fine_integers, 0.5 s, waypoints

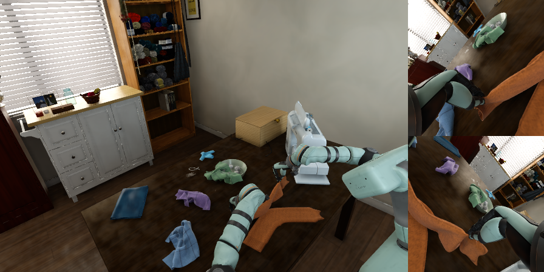R 639 -105 133, 1 0 -100, 98 19 1, 0, tips 10 36 104, 17 37 104, 4 43 106. L 630 159 85, 0 1 -100, -100 -3 0, 0, tips 12 -31 105, 18 -40 105, 3 -39 105. Base. Camera 84 600 845, 77 -44 -47, -54 -84 -8
63892,-10534,13295,19942,24199,79,0,990,3561,10415,1744,3706,10369,360,4276,10608,63024,15877,8495,-22543,21793,60,0,1186,-3101,10474,1813,-3993,10479,309,-3948,10480,0,0,0

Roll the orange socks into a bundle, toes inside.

60709,-10877,10295,21224,23098,-29,0,1818,6964,8272,1459,1644,9028,461,2793,9722,61259,15341,7095,-22926,21399,62,0,1765,-6683,8423,1433,-1656,9028,405,-2870,9765,-16,-1,0
